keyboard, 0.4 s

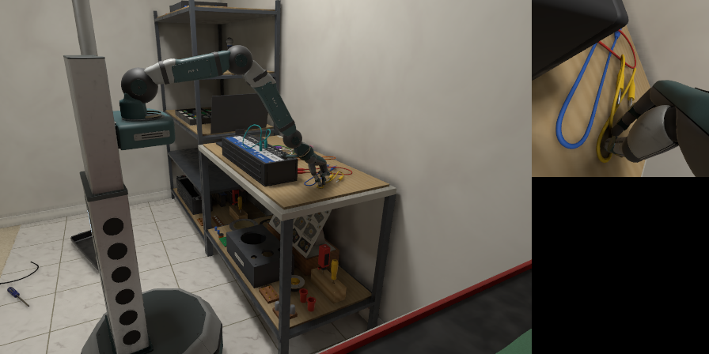R 235 529 1359, 24 94 -25, 78 -4 63, 0, tips 15 37 125, 16 58 126, 7 43 74. Base. Camera 1339, 0 35 94, 100 0 0

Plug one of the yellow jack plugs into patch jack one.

> a3 s7 index 0 -1 0
